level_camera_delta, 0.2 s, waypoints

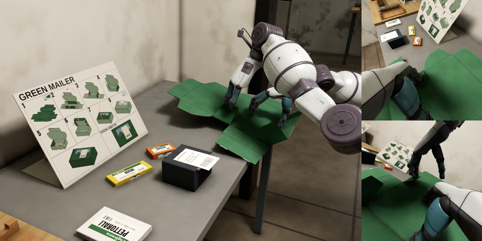R 348 564 1264, -35 94 -1, -90 -33 29, 100, tips 21 -3 153, 30 118 154, 6 118 155. L 222 463 1261, 0 84 54, 55 -45 71, 106, tips 21 5 153, 30 -120 154, 6 -121 154. Base. Camera 596, 0 42 91, 100 0 0

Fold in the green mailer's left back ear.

R499516500500500501503t499495499i500500500m500495501 L501517516496499502499t500500500i500500500m500500500 B500500500
